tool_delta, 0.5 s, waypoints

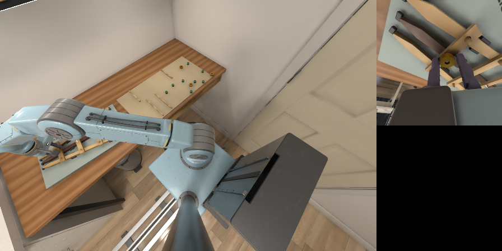R -653 612 145, 0 100 0, -3 0 100, 31. Base. Camera 1546, 0 90 44, 100 0 0

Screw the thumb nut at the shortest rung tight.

R486507500500500377500 B500500500
